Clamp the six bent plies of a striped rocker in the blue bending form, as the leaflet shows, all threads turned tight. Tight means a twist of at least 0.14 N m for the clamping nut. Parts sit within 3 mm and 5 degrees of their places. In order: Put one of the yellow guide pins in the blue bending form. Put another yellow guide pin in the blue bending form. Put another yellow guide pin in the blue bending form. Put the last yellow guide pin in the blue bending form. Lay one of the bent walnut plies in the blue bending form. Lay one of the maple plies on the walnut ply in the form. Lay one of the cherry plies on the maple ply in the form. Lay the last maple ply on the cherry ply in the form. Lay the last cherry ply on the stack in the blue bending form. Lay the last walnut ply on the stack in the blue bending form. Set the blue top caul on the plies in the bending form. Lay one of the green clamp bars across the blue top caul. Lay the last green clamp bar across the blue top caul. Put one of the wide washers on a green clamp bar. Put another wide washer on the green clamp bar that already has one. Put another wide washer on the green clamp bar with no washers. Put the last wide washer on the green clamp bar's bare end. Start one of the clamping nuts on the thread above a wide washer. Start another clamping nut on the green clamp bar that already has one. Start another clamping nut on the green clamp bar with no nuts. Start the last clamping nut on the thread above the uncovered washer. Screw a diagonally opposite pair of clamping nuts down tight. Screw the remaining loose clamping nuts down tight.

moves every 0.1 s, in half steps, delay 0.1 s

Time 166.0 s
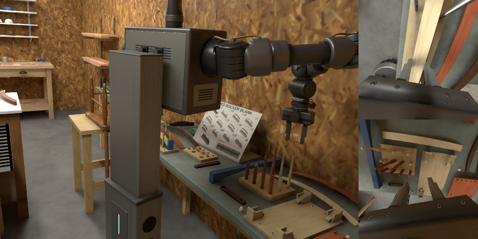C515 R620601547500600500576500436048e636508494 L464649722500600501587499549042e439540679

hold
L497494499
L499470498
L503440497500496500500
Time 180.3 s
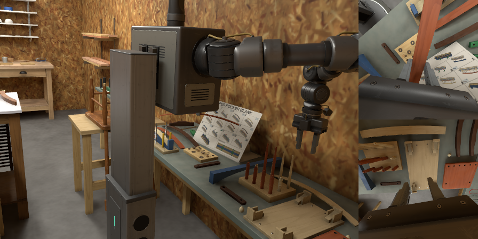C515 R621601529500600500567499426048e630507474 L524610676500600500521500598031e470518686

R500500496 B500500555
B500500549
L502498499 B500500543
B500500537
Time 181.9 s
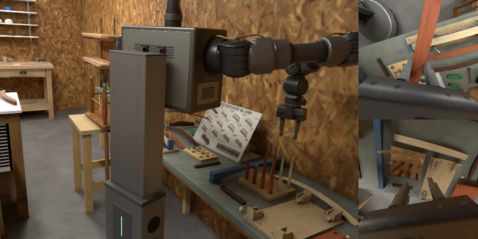C515 R618601560500600500582500443048e639507509 L488610682500600500503500600031e433518678

L433518559500542500500
L419522572500552500500
L410524577502556499500
L410524577502556499500e454502488
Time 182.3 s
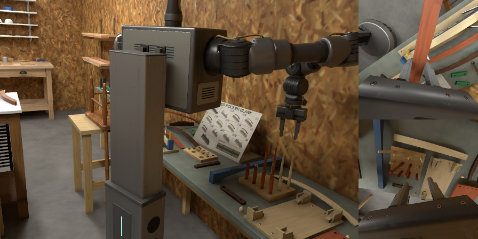C515 R618601560500600500582500443048e639507509 L472615696500600499537500593031e422519676

L412522576502558499500e468496491
L415520578500558500500
L415522578501556502500
L416524575503554501500
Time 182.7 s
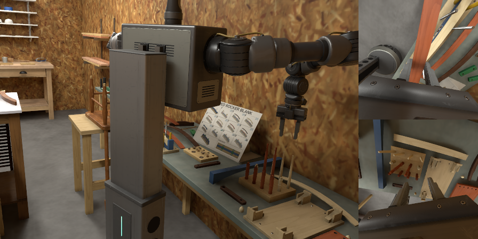C515 R618601560500600500582500443048e639507509 L454620713500600499571501570031e417520675

L429518563502546499500
L449512544502534499500
L473506524503520501500
hold
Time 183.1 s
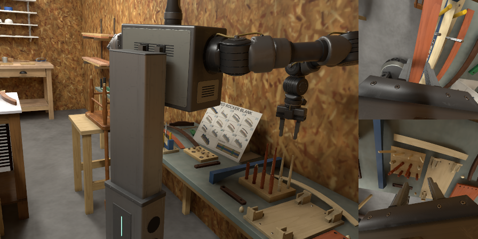C515 R618601560500600500582499443048e639507509 L442623723501600500587500550031e418522675

hold
hold
hold
L528504500503500497500
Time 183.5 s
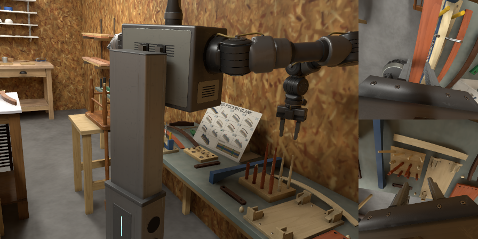C515 R618601560500600500582500443048e639507509 L442623723500600501587500549031e418522675

L558506500508500493500
L584508500511502491500
L593512501513502490500
L574522500515500494500
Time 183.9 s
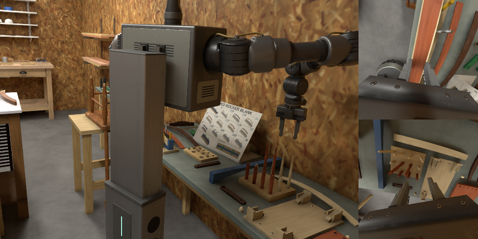C515 R618601560500600500582500443048e639507509 L458625723506600508587491548031e422523676

L546530496514500498500
L520522496
L504508499504500500500
hold
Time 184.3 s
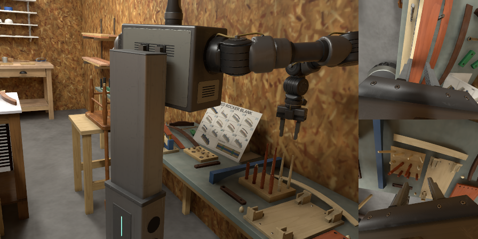C515 R618601560500600500582500443048e639507509 L464629723506599515587488548031e424526676

L500498500500500500500
hold
hold
L500504500
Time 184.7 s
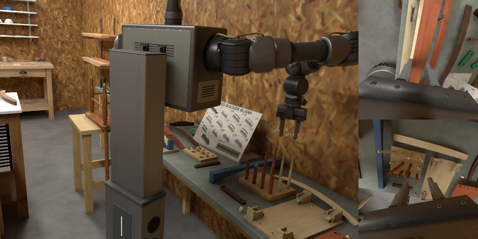C515 R618601560500600500582500443048e639507509 L464629723506599515587488548031e424526676

L499510503
L498522501
L500534500
L500540500
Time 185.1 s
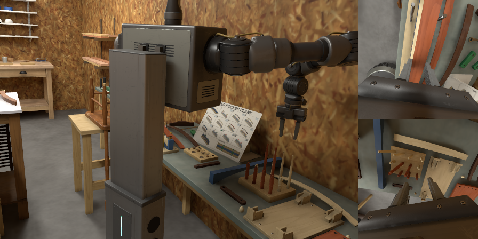C515 R618601560500600500582500443048e639507509 L464634723506599515587488548031e426528676

L500540500
L501534497
L502530495
L503518492
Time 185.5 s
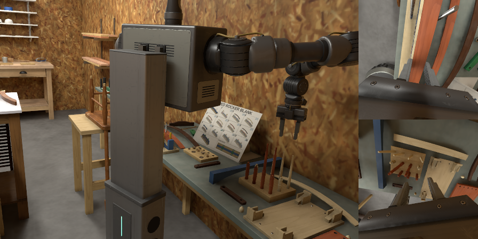C515 R618601560500600500582500443048e639507509 L464641723506599514587488548031e428533676

L505510491
L502514495497500497500
L498522501491500495500
L499526503487500494500
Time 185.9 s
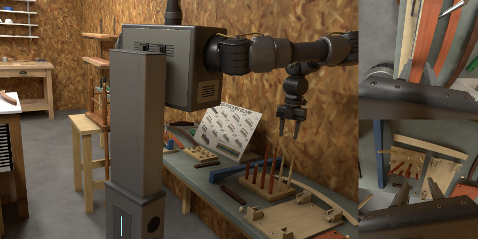C515 R618601560500600500582500443048e639507509 L464645722508599512586487549031e430536676

L499524503489502494500
L500514500
L500504500497500499500
hold
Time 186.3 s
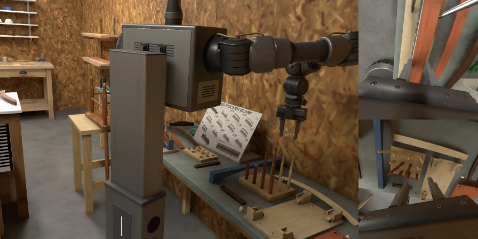C515 R618601560500600500582500443048e639507509 L464648723511599507586488549031e433539676

hold
L500504500499500498500
hold
hold
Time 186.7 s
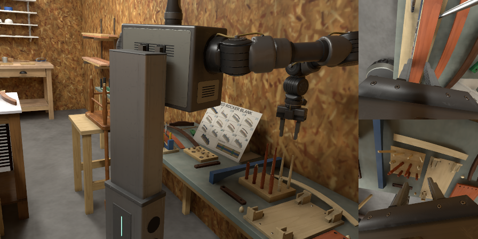C515 R618601560500600500582500443048e639507509 L464648723511599506586488549031e433539676

R501500502500500500507 L500504500500500500517
hold
hold
hold
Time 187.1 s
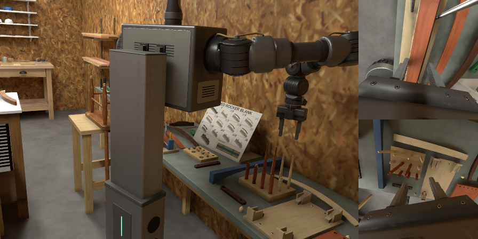C515 R618601560500600500582500443055e639507509 L464648723510599506586488549048e433539676

R504504511500488500500 L499490498499500498500
R513514533500466500500 L499462498
R525528561500440500500 L505442491500500500500
R535538581500418500500 L519436473
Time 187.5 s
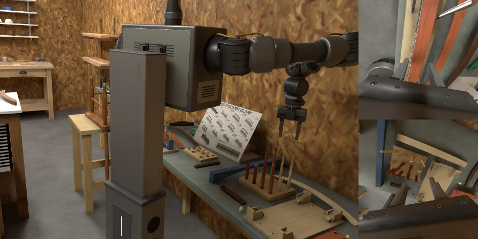C515 R621604567500600500593500464055e638509515 L464641722511599506586487549048e429534676

R540546589500408500500e481516585 L534436450497500503500
R543552595500404500500e474518595 L545430430e480450504
R538558584500414500500 L555430417498500505500
R531564565502430499500 L558434410496500506500
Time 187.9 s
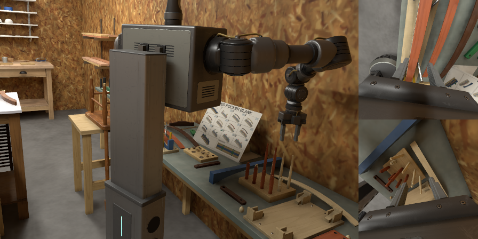C515 R629615585499600499596501528055e633513534 L473627709509599505587490549048e424524676

R521568541502454499500 L561436406496500506500
R511566517 L562440404496500506500
R503550503 L562442404496500506500
L562442404496500506500e550472512
